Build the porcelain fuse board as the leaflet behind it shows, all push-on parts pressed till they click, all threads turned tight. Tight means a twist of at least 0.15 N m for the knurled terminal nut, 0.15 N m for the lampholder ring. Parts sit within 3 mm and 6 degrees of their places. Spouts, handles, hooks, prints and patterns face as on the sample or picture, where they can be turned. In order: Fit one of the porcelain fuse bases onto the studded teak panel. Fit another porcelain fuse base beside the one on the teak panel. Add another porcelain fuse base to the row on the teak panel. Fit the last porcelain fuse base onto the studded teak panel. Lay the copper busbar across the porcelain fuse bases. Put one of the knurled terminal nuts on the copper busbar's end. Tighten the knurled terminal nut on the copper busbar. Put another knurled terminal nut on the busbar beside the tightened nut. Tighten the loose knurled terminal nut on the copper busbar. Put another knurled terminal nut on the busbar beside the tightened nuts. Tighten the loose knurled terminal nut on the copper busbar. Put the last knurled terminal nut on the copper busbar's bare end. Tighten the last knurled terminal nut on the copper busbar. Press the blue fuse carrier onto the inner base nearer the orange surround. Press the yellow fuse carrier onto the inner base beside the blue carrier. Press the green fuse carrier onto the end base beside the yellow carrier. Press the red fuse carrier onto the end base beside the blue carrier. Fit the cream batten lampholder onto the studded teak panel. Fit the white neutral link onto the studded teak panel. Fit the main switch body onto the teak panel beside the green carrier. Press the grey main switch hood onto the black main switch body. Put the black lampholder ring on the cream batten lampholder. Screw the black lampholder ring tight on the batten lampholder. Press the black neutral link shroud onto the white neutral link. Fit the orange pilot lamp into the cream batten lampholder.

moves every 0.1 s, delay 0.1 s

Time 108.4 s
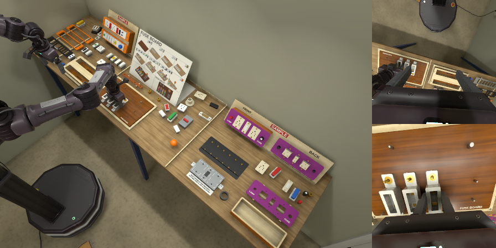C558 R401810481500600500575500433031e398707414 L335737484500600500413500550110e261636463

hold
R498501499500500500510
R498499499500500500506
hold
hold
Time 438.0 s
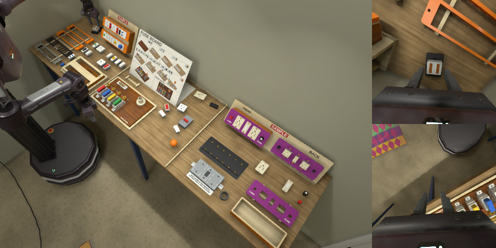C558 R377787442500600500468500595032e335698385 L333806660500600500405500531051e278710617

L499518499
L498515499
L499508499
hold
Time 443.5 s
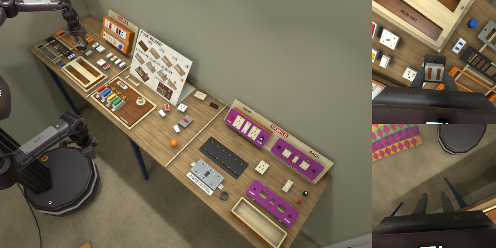C558 R393787385500600500462500592032e354698325 L332792590500600500403500525041e269702557

B534447511
B536446511
B536445511
B536446511
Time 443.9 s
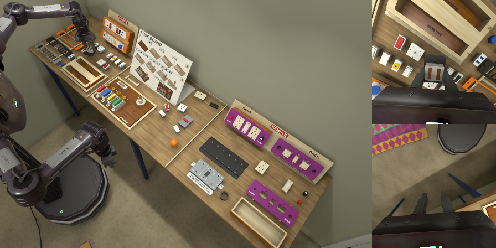C558 R417787374500600500459500591032e381698313 L349792577500600500402500522041e288702542

B534448510
B531451509
B527456508
B524463507
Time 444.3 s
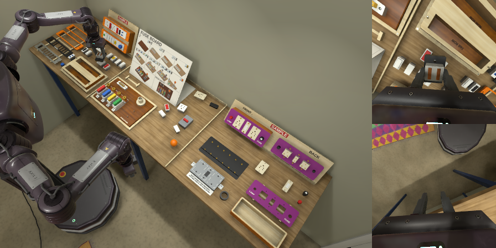C558 R440787363500600500456500590032e405698301 L367792564500600500402500519041e305702528

B519471506
B514479505
B508488503
B503495501
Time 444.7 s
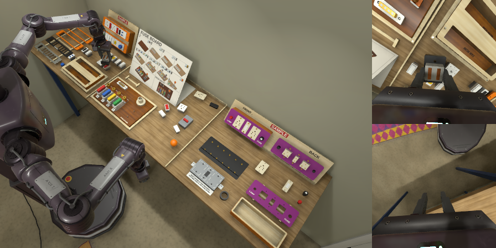C558 R451787359500600500455500589032e417698296 L374792559500600500402500518041e313702521

B503493501
B507485503
B512475505
B517465507
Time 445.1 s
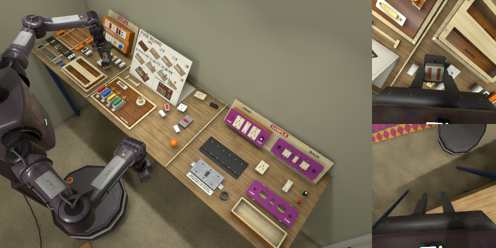C558 R455786357501600500454501589032e423698294 L376792557501600500401501517041e318702517

B521457508
B524451509
B527446511
B529442514
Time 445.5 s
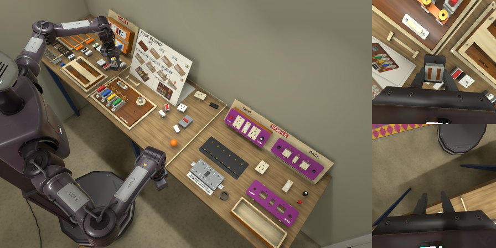C558 R476787348500600499451501587032e443698282 L392793545500600500401500514041e332702503

B529441512
B529440511
B528442510
B527445511
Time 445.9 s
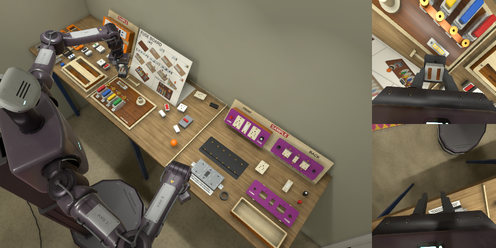C558 R497787334500600501449499586032e464698271 L407790528500600501401500511041e345702490

B526450511
B523456510
B519463508
B514470506
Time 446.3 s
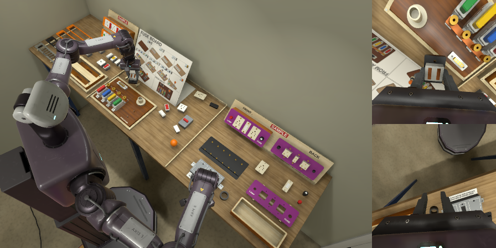C558 R521787327500600500446500584032e493698261 L424792518500600500400500508041e367702474

B510478504
B505488502
hold
hold
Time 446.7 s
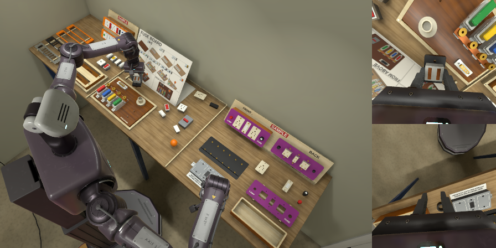C558 R526787323500600500445500584032e499698258 L428792514500600500400500507041e371702470

hold
hold
hold
hold
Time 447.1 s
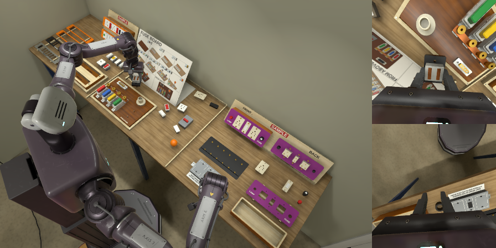C558 R525787324500600500445500584032e499698258 L427792515500600500400500507041e371702470

hold
hold
hold
L497499485500506500500
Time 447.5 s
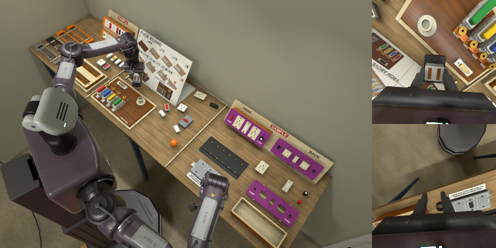C558 R526787324500600500445500584032e499698258 L427792515500600500400500507041e371702470

L496499468500512500500
L494498454500517500500
L492498446500520500500
L491498442500522500500
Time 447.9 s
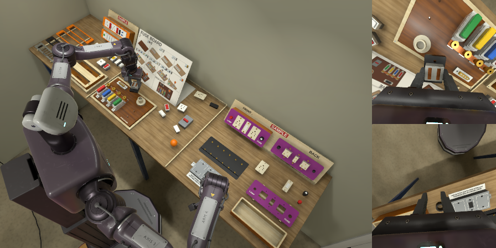C558 R526787324500600500445500584032e499698258 L425792497500600501405500530041e360702469

L491500441499523500500
L492502443499522500500
L493505447499520500500
L495513460499515500500
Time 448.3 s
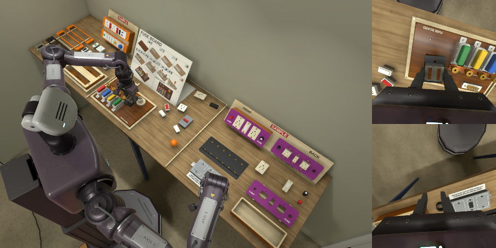C558 R526787324500600500445500584032e499698258 L421793472500600500420500559041e351703466

L496522476500509500500
L498525489500504500500
L499522496
L499512500
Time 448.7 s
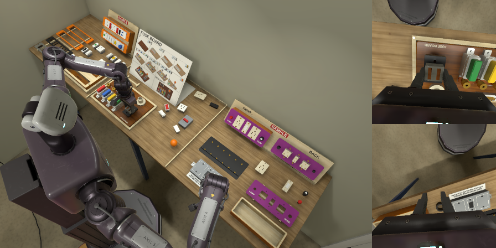C558 R526787324500600500445500584032e499698258 L421803466500600500425500566041e353705467

hold
hold
hold
hold
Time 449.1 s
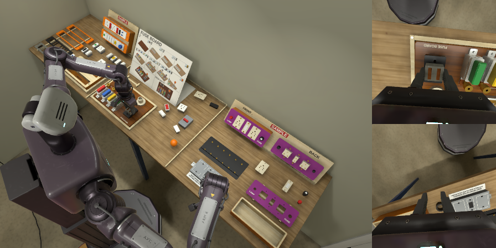C558 R526787324500600500445500584032e499698258 L420804466500600500425500566041e353705467

hold
L500499500
L501499500
hold
hold
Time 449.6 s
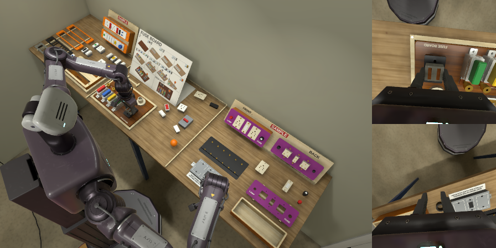C558 R526787324500600500445500584032e499698258 L421804466500600500425500566041e353705467

hold
L498500498500501500500
L498502496
L498504496500501500500e504497502
L498506498
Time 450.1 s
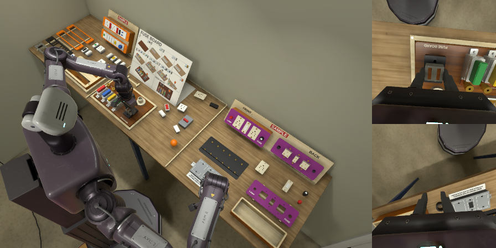C558 R526787324500600500445500584032e499698258 L421805465500600500425500567041e354705467

hold
hold
hold
hold
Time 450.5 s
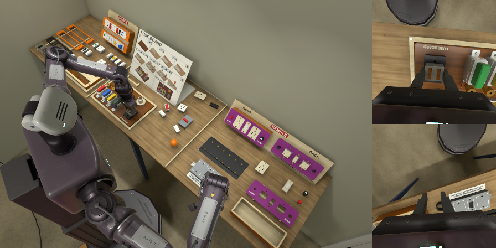C558 R526787324500600500445500584032e499698258 L420807465500600500426500567041e354705467

L499503499
L499507499
L499508499
L498509499
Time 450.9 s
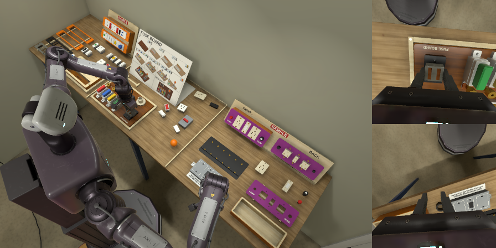C558 R526787324500600500445500584032e499698258 L420808465500600500426500567041e354705467

L498513498
L497517497
hold
L497515497
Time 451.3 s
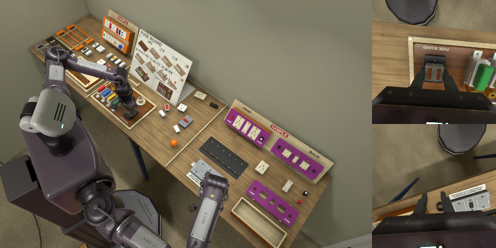C558 R526787324500600500445500584032e500698259 L420808465500600501426500567041e355705467

L498508499
L499501500
L499499500
hold
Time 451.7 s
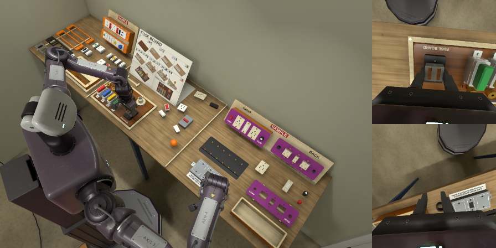C558 R526787324500600500445500584032e499698259 L420808465500600501426500567041e354706467

hold
hold
L500498500
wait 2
L500499500499500500510
L500499500499500500507
hold
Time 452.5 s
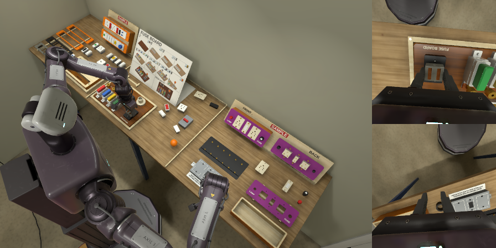C558 R526787324500600500445500584032e499698258 L420808465500600501426500567041e354705467

hold
L499500500
hold
hold
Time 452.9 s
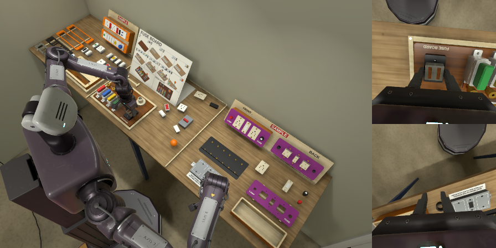C558 R526787324500600500445500584032e499698258 L421808466500600500426500567048e354705467

hold
hold
hold
L498500499
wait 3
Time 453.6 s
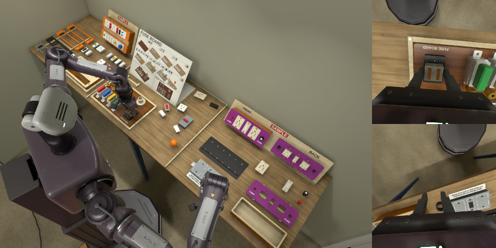C558 R526787324500600500445500584032e499698258 L420809465500600500426500567048e354705467

L499488499
L502476499
L513470497
L527471495
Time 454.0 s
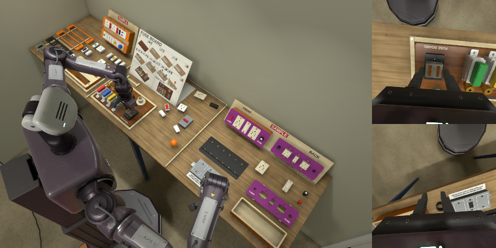C558 R526787324500600500445500584032e499698258 L421802465500600500426500567048e354704467

L542481493500500501500
L553493491500500501513e558497510
L558499490e564498506
L558500490e562500500
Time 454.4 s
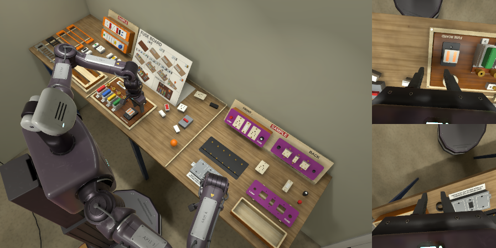C558 R526787324500600500445500584032e499698259 L441796462499600500426500567048e376703470

L557499490e559501494
L556499490e560500490
L556499490e559496484
L557500490e560495479
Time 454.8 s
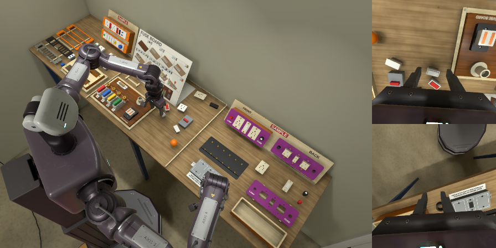C558 R526787324500600500445500584032e499698258 L467796458499600500426500567061e401702466

L558499491501499499500
L556500491
L549505491500500500500
L540510493
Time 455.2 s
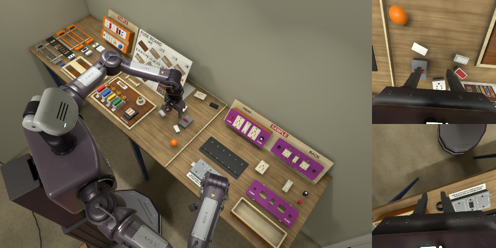C558 R526787324500600500445500584032e499698258 L492796454499600500425499566061e425703452

L523516497
L508518500
L500512501
hold
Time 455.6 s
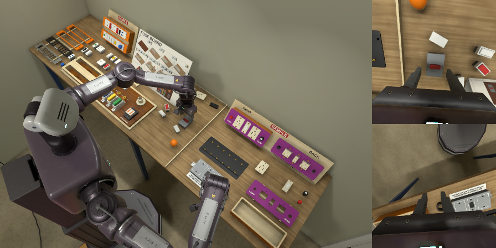C558 R526787324500600500445500584032e499698258 L502803452499600500425499566061e432708444

hold
hold
hold
hold
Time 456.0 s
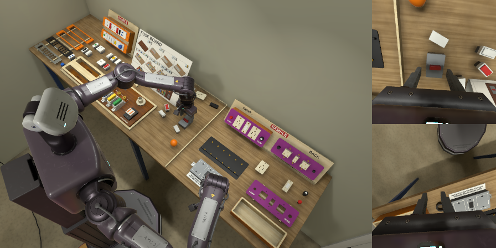C558 R526787324500600500445500584032e499698258 L502803452499600500425499566061e432708444

hold
L496499501
hold
hold
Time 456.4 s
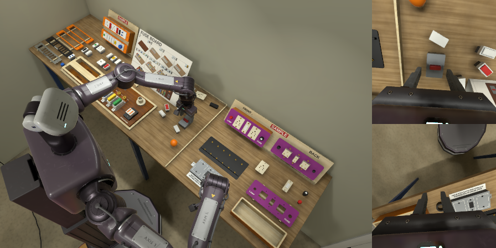C558 R526787324500600500445500584032e499698258 L501803453499600500425499566061e432708445

hold
L498511500
L497521501500501499500
L497524501
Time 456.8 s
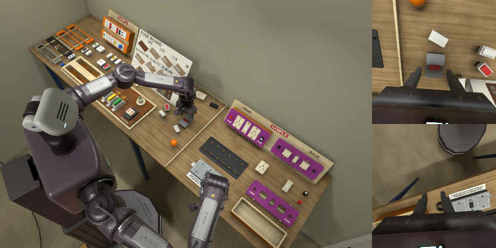C558 R526787324500600500445500584032e499698258 L501807453499600500425499567061e432711444

L497521501
L497512499
L498503500
L498499500
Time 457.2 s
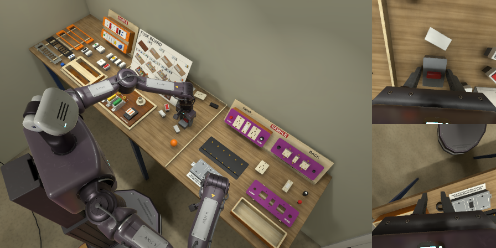C558 R526787324500600500445500584032e499698258 L501814453500600500426500567061e433715442

L498499500500500500460
L498499500500500500460
L497499499500500500460
L497499499
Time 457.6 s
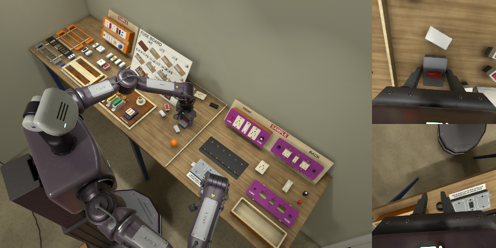C558 R526787324500600500445500584032e499698258 L501814453500600500426500567059e433715442

L498499500500500500460
L498499500500500500490
L497499499500500500490
L497499500500500500490
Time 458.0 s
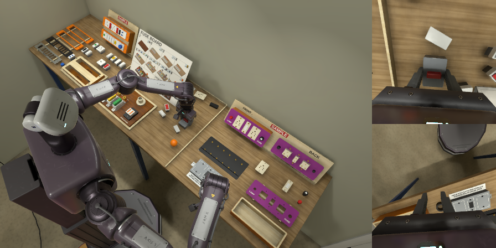C558 R526787324500600500445500584032e499698258 L501814453500600500426500567051e433715442

L498499500
hold
hold
hold
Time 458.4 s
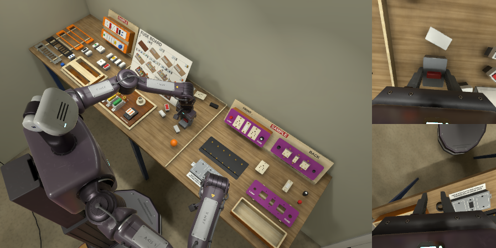C558 R526787324500600500445500584032e499698258 L501814453500600500426499567051e433715442

hold
L498488500
L498477500e498485504
L498470500
L495468500
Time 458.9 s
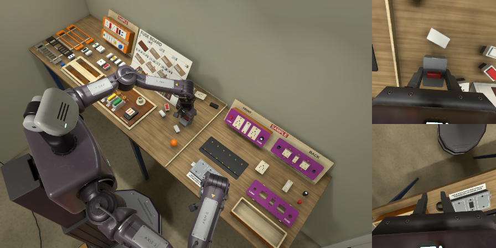C558 R526787324500600500445500584032e499698258 L501806453500600501426500567051e432709445

L486465501
L473467504
L457479507499500500500
L445492508e453493534
